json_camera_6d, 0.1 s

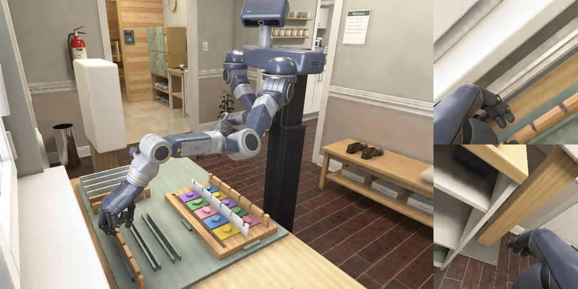R -43 73 1596, 0 93 37, -94 12 -31, 96, tips 15 -12 123, 21 106 124, 4 106 125, -13 107 122, -28 104 102. L -261 221 763, 0 93 38, 83 -21 51, 24, tips 15 -28 124, 24 -66 126, 7 -66 126, -10 -40 66, -21 -39 60. Base. Camera 1448, 1 -93 -37
{"right": {"position": [-0.043, 0.073, 1.596], "rotation": [0.328, 0.355, -0.876, -0.945, 0.119, -0.305], "gripper": 0.096, "thumb": [0.015, -0.012, 0.123], "index": [0.021, 0.106, 0.124], "middle": [0.004, 0.106, 0.125], "ring": [-0.013, 0.107, 0.122], "little": [-0.028, 0.104, 0.102]}, "left": {"position": [-0.261, 0.221, 0.763], "rotation": [-0.555, -0.315, 0.770, 0.832, -0.209, 0.514], "gripper": 0.024, "thumb": [0.015, -0.028, 0.124], "index": [0.024, -0.066, 0.126], "middle": [0.007, -0.066, 0.126], "ring": [-0.010, -0.040, 0.066], "little": [-0.021, -0.039, 0.060]}, "base": [0.000, 0.000, 0.000]}

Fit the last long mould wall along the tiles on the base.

{"right": {"position": [-0.043, 0.073, 1.596], "rotation": [0.328, 0.354, -0.876, -0.945, 0.119, -0.305], "gripper": 0.096, "thumb": [0.015, -0.012, 0.123], "index": [0.021, 0.106, 0.124], "middle": [0.004, 0.106, 0.125], "ring": [-0.013, 0.107, 0.122], "little": [-0.028, 0.104, 0.102]}, "left": {"position": [-0.263, 0.230, 0.763], "rotation": [-0.555, -0.311, 0.771, 0.832, -0.199, 0.518], "gripper": 0.024, "thumb": [0.015, -0.027, 0.125], "index": [0.024, -0.066, 0.126], "middle": [0.007, -0.067, 0.126], "ring": [-0.010, -0.040, 0.067], "little": [-0.021, -0.039, 0.059]}, "base": [0.000, 0.000, 0.000]}
